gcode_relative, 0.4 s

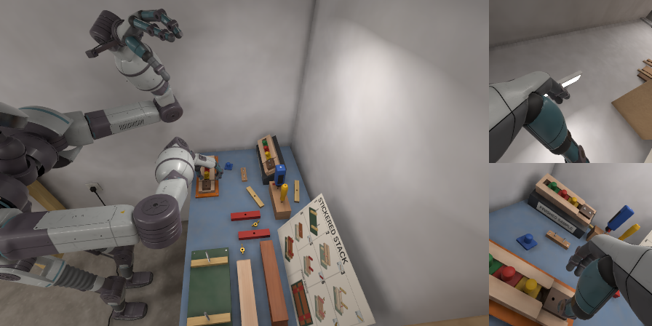R 639 258 95, 1 -1 -100, 100 0 1, 61, tips 22 17 153, 34 98 155, 9 99 155. L 615 84 756, 71 -46 -54, -38 40 -83, 119, tips 21 14 152, 30 -130 154, 6 -130 154. Base. Camera 757 -544 962, 6 71 -70, 99 -10 -1

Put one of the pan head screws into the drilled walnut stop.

T1 G91 G1 X0.0 Y0.0 Z0.0 A0.0 B0.0 C0.0 S80.8
T1 M100 (thumb) 0.0 -29.0 -1.6
T1 M100 (index) -9.8 25.0 -1.4
T1 M100 (middle) -0.5 -41.6 -53.4
